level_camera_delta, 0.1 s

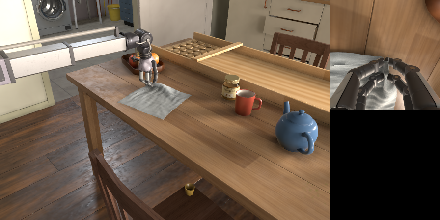R -77 639 1321, 10 99 13, 51 -16 84, 0, tips 18 -6 145, 18 6 147, -18 6 147, -18 -7 146. Camera 1423, 0 52 86, 100 0 0

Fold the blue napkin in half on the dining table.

R496489496515501488500t500532478i500453460m500454460r500546462
